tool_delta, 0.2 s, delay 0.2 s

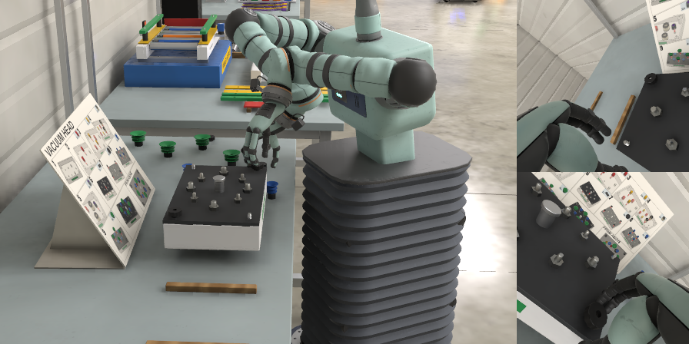R 8 628 1649, 0 100 0, -98 0 20, 44, tips 12 12 104, 20 68 105, 5 68 105. L 2 532 1433, 0 100 0, 48 0 88, 38, tips 13 -14 105, 20 -65 106, 5 -64 105. Base. Camera 750, 0 37 93, 100 0 0

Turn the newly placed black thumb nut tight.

R480487500500500500499t500500500i499497500m500499500 L500501500500500500500t501500500m500500500 B500500500
